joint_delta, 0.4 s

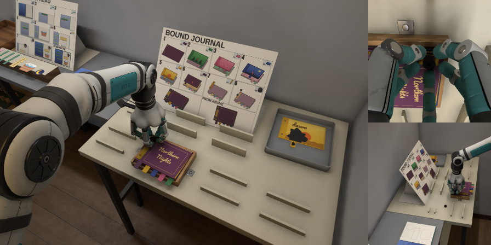R joints -37 48 69 0 63 66, 596 401 53, 0 0 -100, 87 -49 0, 27, tips 0 -21 146, 21 -7 146, 12 18 146, -14 18 147, -21 -7 147. Torso joints 579. Base. Camera 346 -121 703, 41 56 -72, 78 -62 -3

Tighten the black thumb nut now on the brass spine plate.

R500499502500498016501t500499500i501500500m500501500r500500500l500500500 B500500500
